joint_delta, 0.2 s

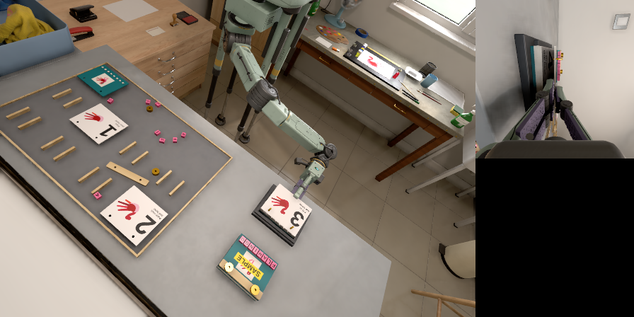R joints -46 93 -112 62 27 -104 20, 636 617 834, 99 -3 -14, 14 0 99, 1. Torso joints 547. Base. Camera 1180 486 1554, -58 -14 -80, -56 79 26

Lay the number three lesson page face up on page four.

R500500500500500500500515
